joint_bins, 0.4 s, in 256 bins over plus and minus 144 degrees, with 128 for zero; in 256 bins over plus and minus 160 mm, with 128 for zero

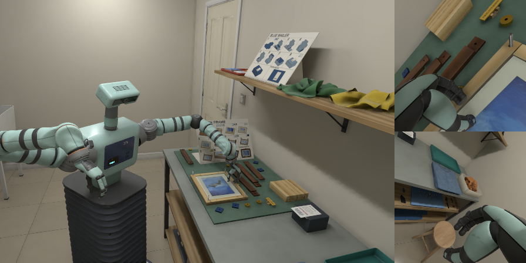R joints 65 119 -31 123 128 -79 57, 408 -357 1153, 0 0 -100, 100 3 0, 33, tips 13 17 105, 20 62 105, 6 62 105. L joints 78 82 -84 85 103 -78 98, 533 448 877, -22 -26 -94, -60 -73 34, 28, tips 13 -20 104, 20 -60 105, 5 -60 105. Torso joints 218. Base. Camera 1068 -813 1635, -50 80 -33, 84 54 5

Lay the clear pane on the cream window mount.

128 128 128 128 128 128 128 103 128 128 128 128 128 128 128 128 128 128 128 128 129 128 128 129 81 128 128 128 129 130 128 128 129 128 128 128 128 128
